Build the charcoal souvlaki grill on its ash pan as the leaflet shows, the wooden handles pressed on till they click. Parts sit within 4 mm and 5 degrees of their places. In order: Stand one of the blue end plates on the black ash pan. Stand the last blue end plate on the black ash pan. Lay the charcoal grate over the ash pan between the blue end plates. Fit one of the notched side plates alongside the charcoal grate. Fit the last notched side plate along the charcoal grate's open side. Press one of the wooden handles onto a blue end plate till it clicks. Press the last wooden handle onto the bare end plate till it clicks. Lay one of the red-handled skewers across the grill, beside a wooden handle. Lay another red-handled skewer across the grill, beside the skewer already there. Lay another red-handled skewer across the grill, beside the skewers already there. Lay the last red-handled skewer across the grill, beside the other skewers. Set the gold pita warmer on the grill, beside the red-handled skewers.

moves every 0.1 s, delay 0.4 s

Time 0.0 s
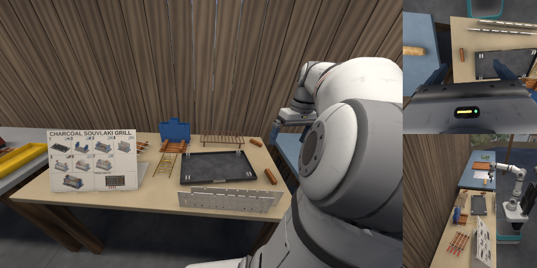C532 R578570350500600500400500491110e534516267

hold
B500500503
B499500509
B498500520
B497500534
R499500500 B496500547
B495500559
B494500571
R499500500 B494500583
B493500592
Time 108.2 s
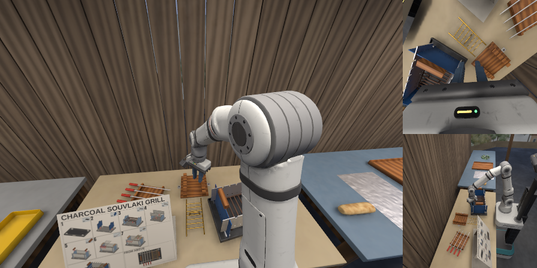C532 R486634361496600494427501568024e519522294

R445534523501524499500
R445535523501524499500
R446536522501524499500
R447537522501523499500
R448537521501523498500
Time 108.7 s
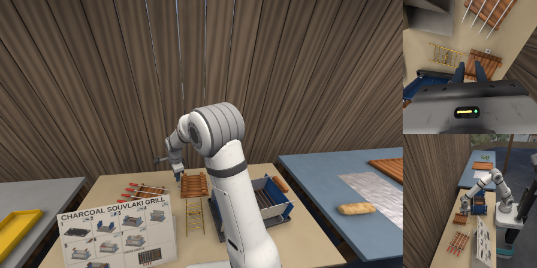C532 R458650373497600498462501592024e500535311

R453536519501521498500
R460532516501519499500
R472525512501514500500
R483517508501510500500
R491511504501506500500
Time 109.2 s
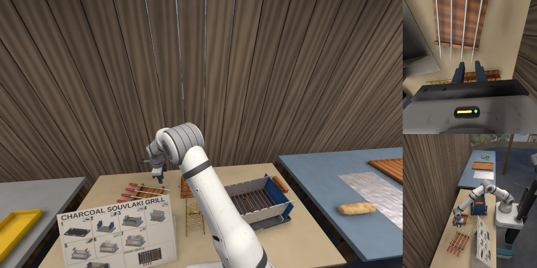C532 R432668383500600499501501600024e481556324

R495507502
R498504501500501500500
hold
hold
hold
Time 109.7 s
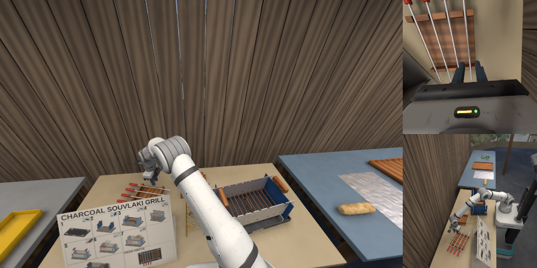C532 R423676386500600500517500599024e474566328

hold
R496491500
R492484500
R491491499
R493505499
R496511500
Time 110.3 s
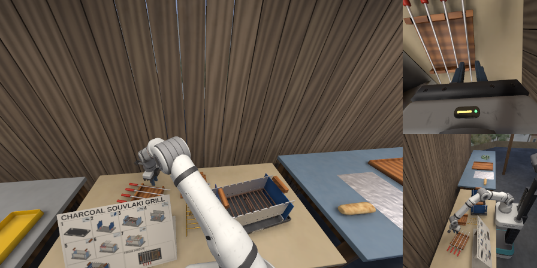C532 R422676387501600500517500598024e474567328

R498508500
hold
hold
hold
hold
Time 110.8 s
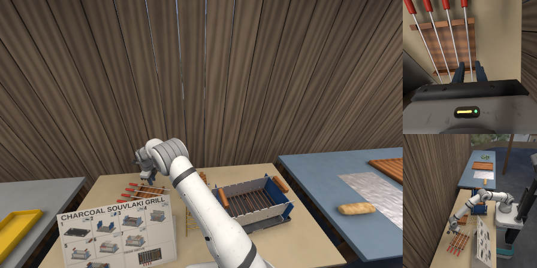C532 R419676386501600500517500598024e473568328

hold
R500509500500499501500
R499520501
R499530501
R499532501
R500525499
R500517499500500500476
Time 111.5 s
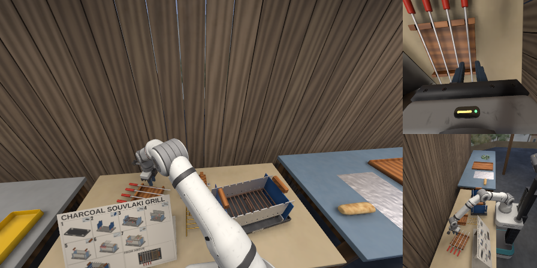C532 R419680387500600500516500599024e472570329

R500509500
R500505500
hold
hold
hold
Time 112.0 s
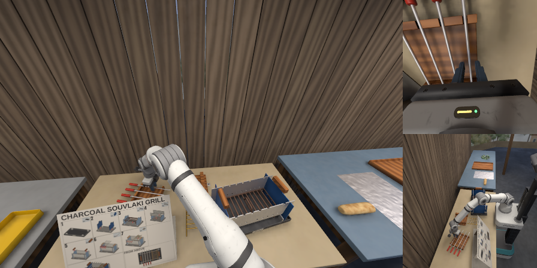C532 R419691387500600500516500599014e470577331

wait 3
R500490500
R501479500500499500500
R508467499501495500500
R518462499500490500500
R531457498500483500500
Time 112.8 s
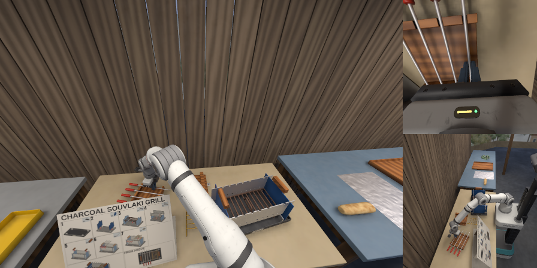C532 R419689386500600500516500599005e470577331

R541456497500478500500
R548457495500475500500
R552459495500474500500
R554462494499473499500
R555464493499473499500
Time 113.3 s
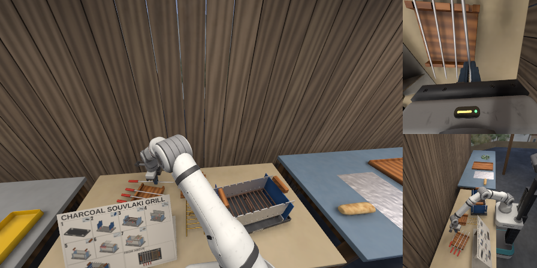C532 R432670386500600501491499600005e479560326

R556467492499473499500
R558470491500474500500
R559472490500475500500
R560475488500475500500
R560478487499476499500
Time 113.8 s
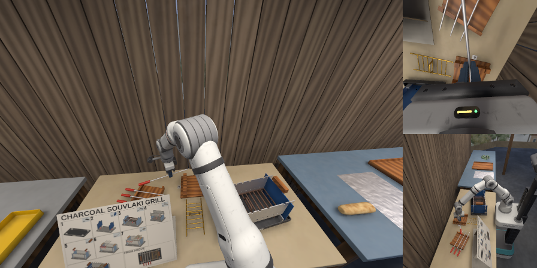C532 R456653383500600500451500587005e497541318

R561480486499476499500
R561483485500477500500
R562485484500477500500
R562488482500477499500
R562491480499477499500
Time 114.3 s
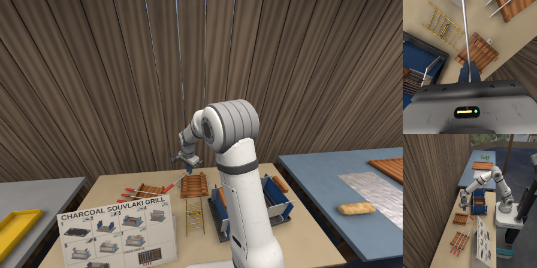C532 R486641377500600500419500559005e514528306

R561495477499477499500
R559499473500476500500
R550507467500473500500
R539515462500472499500
R519524464500476499500
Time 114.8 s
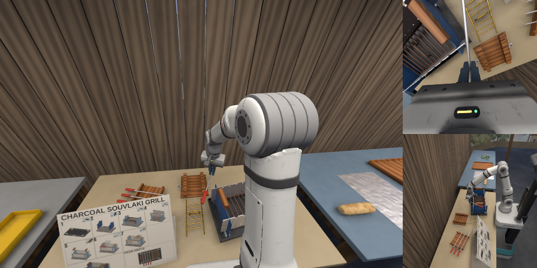C532 R517636368500600500403500522005e528521293

R503530470499482499500
R494528481499489499500
R494522490499494500500
R497514496
R499510498
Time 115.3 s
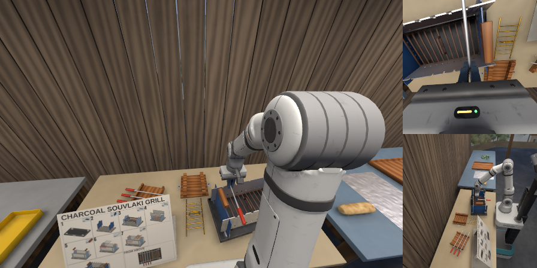C532 R533644352500600501402500481005e532519286

R500505500500500500500
hold
R500499500
hold
hold
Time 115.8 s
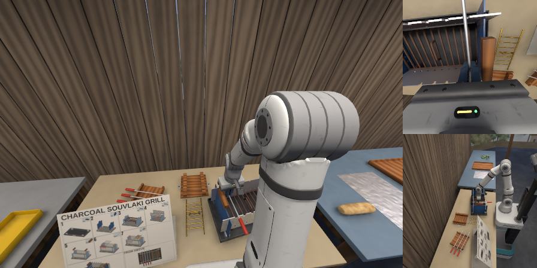C532 R531652349500600500403500476005e532520290

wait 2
R500506500
R499512500
R499516500
R499515500
R500511499
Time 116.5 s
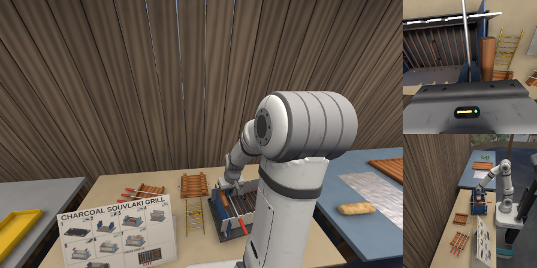C532 R531652349500600500403500476005e532520291

R500508500
hold
hold
hold
R500500500
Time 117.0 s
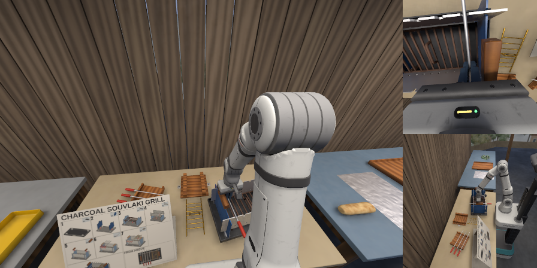C532 R531659349500600500403500476005e531522297

hold
hold
hold
R500500500500500500510
R500500500500500500508
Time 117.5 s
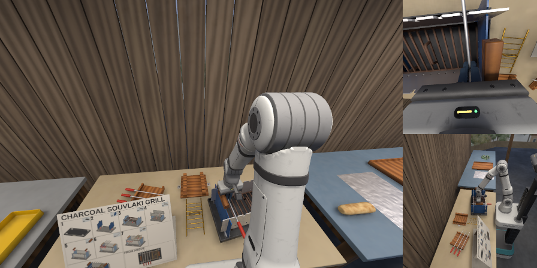C532 R531659349500600500403500476005e531522297

hold
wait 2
R500496500
R500491500
R500484500
R501479500500500500511
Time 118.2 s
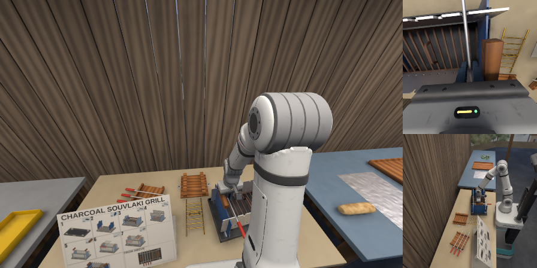C532 R531659349500600500403500476013e531522297

R503472504500502500500
R506464509500506500500
R502460521500515500500
R494460531500523500500
R476470535500529500500
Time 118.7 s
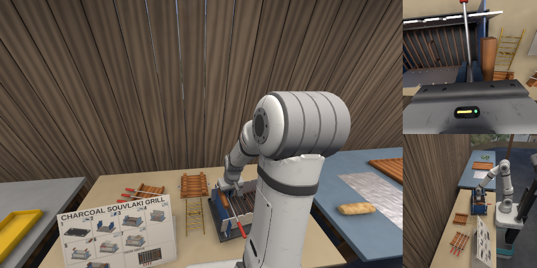C532 R531649350500600500403500477024e532520290

R458481532500530500500
R443492526500529500500
R437498521500527500500
R435504517500526500500
R434508515500525500500
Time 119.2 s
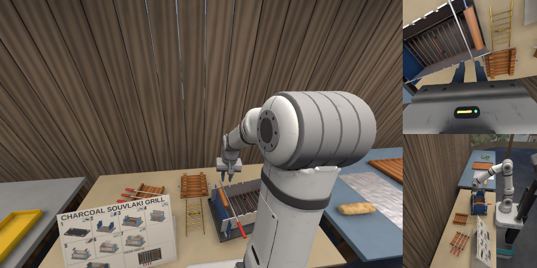C532 R521633364500600500402500520024e530519288

R434511513500524501500
R435514511500523501500
R436517509500523501500
R436520508501523500500
R436523507501524500500
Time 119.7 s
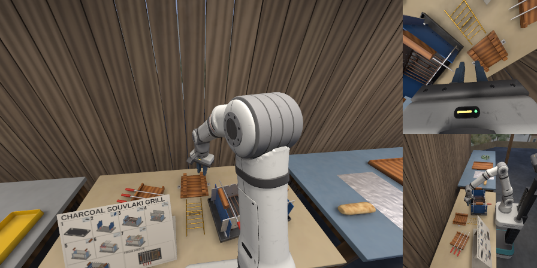C532 R491635371501600500417501556024e518524299

R437525507500524501500
R438528506500524501500
R439530505500523501500
R439532504501523500500
R440532503501524501500
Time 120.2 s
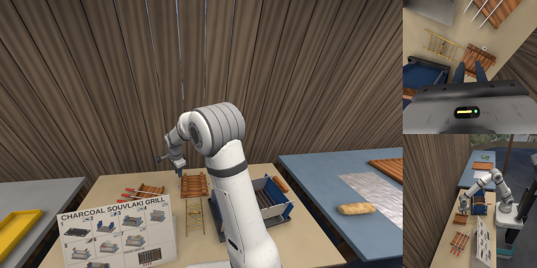C532 R459645375501600500446500584024e501534311

R441534503501524501500
R443536503500524501500
R449535502500521500500
R458532502500518500500
R470524501501514501500
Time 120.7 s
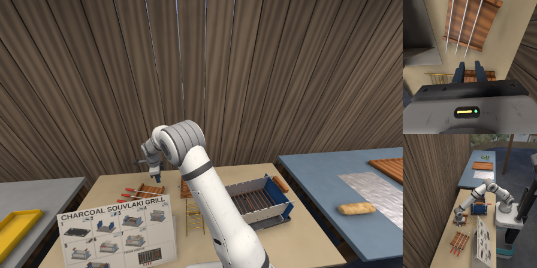C532 R429660377500600500485500599024e481551319

R481517501501510501500
R490511500501506501500
R495508500
hold
R500501500500500500500
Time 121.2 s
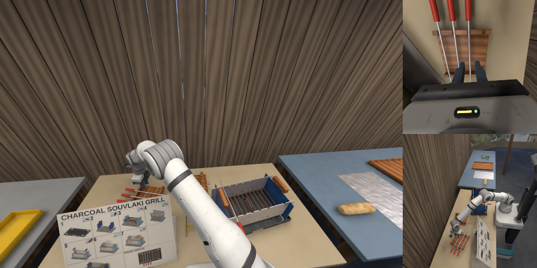C532 R410674378500600500514500599024e468567323

hold
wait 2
R495508501500501500500
R491518502
R492529502
R497532501
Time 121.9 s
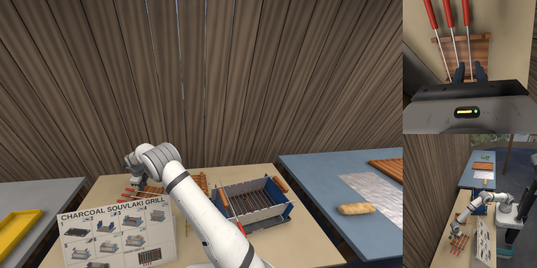C532 R409676378500600500516500599024e467569323

R500526500
R500517500500500501476
R500509500
R501505500
hold
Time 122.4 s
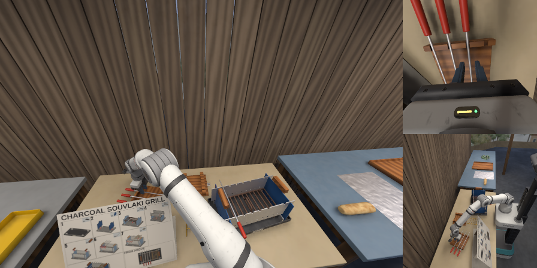C532 R406689378500600500517500599024e464579325

hold
hold
hold
hold
R500490499
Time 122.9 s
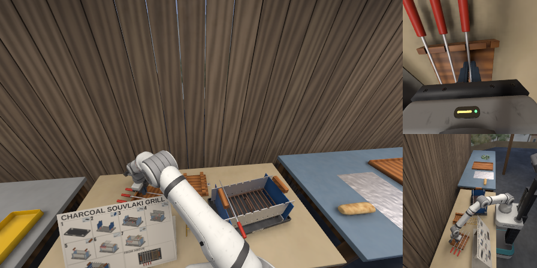C532 R406691378500600500517500599005e463580326

R502480499
R512469498500495500500
R525465497500490499500
R541462497500484499500
R552462495500479500500
R559464494499476500500
R561466492499476500500
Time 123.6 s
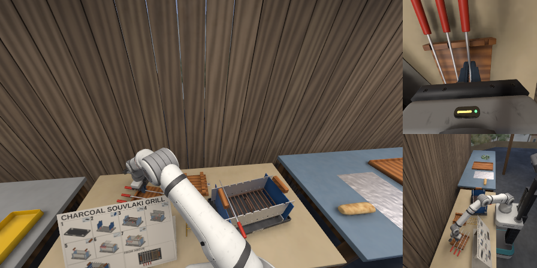C532 R409683378500600500513500599005e468570324

R562468492499476499500
R562469492500475499500
R563469491500475499500
R562469490500475500500
R562469489499475500500
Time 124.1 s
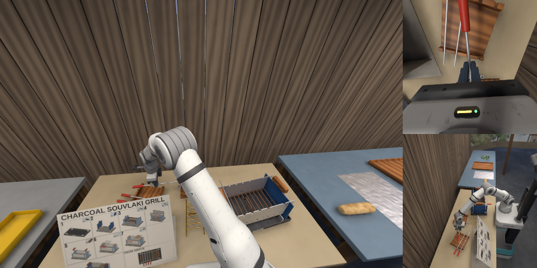C532 R436665375499600500476500597005e486547318

R562470488499475499500
R561470486500476499500
R561471484500476499500
R561472481500476500500
R561474480499476500500
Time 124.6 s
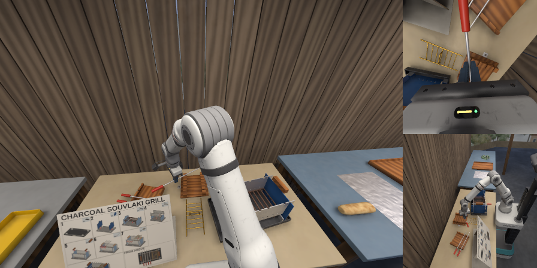C532 R470649370499600500434500575005e506530307

R561477477499476499500
R562482475500475499500
R562491472500475499500
R562500471500476500500
R560512471499476499500
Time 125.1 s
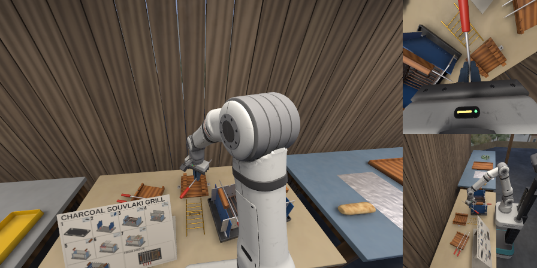C532 R500635361499600500409499542005e523520290

R557521472500476499500
R549529475500478499500
R539532479500481499500
R526530486499485499500
R515524493499489499500
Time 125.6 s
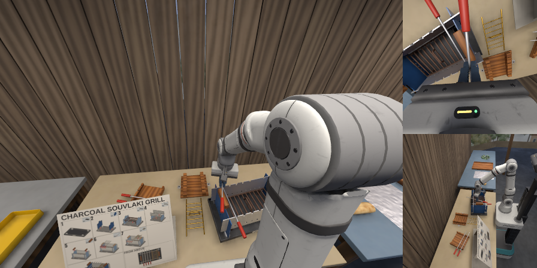C532 R528636348499600500400499505005e532517276

R507516497500493500500
R502510499500496500500
R501505500
hold
hold
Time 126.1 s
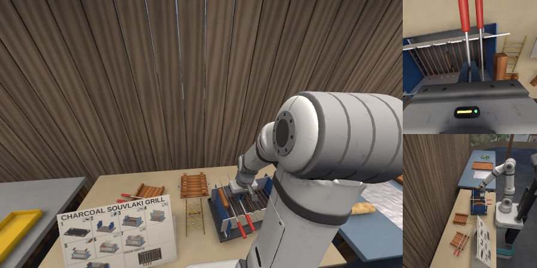C532 R543650340500600500402500478005e535518283

hold
hold
hold
hold
R500506501
R500512502
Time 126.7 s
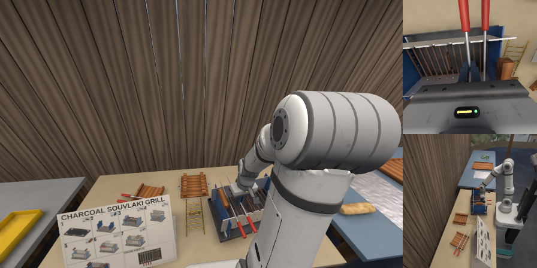C532 R543652340500600500403500476005e535519284

R500516501
R500515500
R500512499
R500508500
hold
hold
